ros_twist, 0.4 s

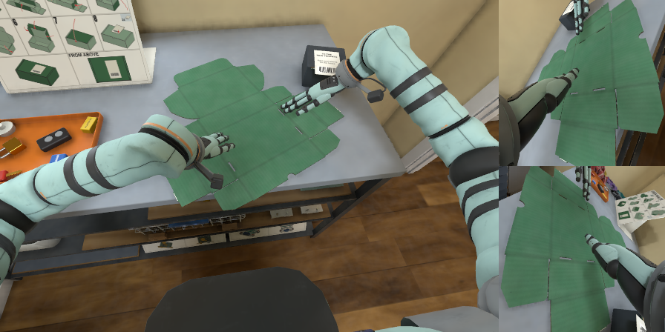R 551 -255 862, -2 -9 -100, 26 96 -9, 22, tips 47 87 62, 22 118 85, 3 127 88. L 419 31 864, -8 4 -100, -90 42 9, 25, tips 47 -87 63, 23 -121 81, 3 -129 86. Base. Head -8 50. Camera 160 -12 1303, 49 -9 -86, -14 -99 2

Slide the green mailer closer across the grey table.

right_twist: {linear: {x: 0.008, y: -0.001, z: -0.097}, angular: {x: 0.03, y: 0.02, z: 0.00}}
right_gripper: {position: 0.022}
right_thumb: {thumb_x: 0.000, thumb_y: 0.000, thumb_z: 0.000}
right_index: {index_x: 0.000, index_y: 0.000, index_z: 0.000}
right_middle: {middle_x: 0.000, middle_y: 0.000, middle_z: 0.000}
left_twist: {linear: {x: 0.009, y: -0.006, z: -0.099}, angular: {x: -0.02, y: 0.00, z: 0.00}}
left_gripper: {position: 0.025}
left_thumb: {thumb_x: 0.000, thumb_y: 0.000, thumb_z: 0.000}
left_index: {index_x: 0.000, index_y: 0.000, index_z: 0.000}
left_middle: {middle_x: 0.000, middle_y: 0.000, middle_z: 0.000}
cmd_vel: {linear: {x: 0.000, y: 0.000}, angular: {z: 0.000}}
head: {pan: 0.00, tilt: 0.00}
